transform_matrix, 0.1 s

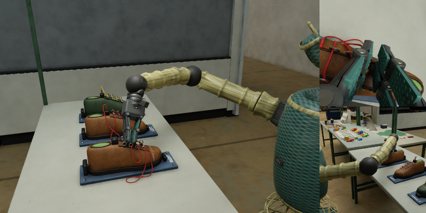R 825 49 958, 12 68 -72, 91 20 35, 12. Camera 767 969 1426, -6 -94 -35, -100 7 -1
matrix: -0.385 0.915 0.123 0.825 0.703 0.204 0.682 0.049 0.599 0.348 -0.721 0.958; gripper: 0.012

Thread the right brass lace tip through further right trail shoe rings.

matrix: -0.379 0.915 0.139 0.827 0.733 0.205 0.649 0.050 0.565 0.348 -0.748 0.954
